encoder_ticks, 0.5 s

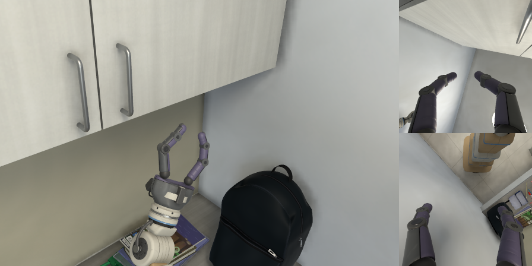R joints 148 20 -121 103 -70 50 78, 347 -198 1361, 0 0 -100, 0 100 0, 126, tips 0 -74 146, 0 74 147. L joints -5 47 13 104 22 37 -77, 421 468 1485, 56 -28 78, -35 78 52, 34, tips 0 26 146, 0 -25 147. Torso joints 719. Camera -207 466 1860, 86 -2 -51, 1 -100 5
3729,2272,671,3225,1248,2618,2931,126,0,-74,146,0,74,147,1989,2587,2197,3231,2303,2473,1177,34,0,26,146,0,-25,147,719

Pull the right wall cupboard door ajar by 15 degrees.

3728,2270,671,3225,1249,2618,2931,126,0,-74,146,0,74,147,2002,2463,2223,3372,2383,2183,1112,35,0,26,146,0,-25,147,719
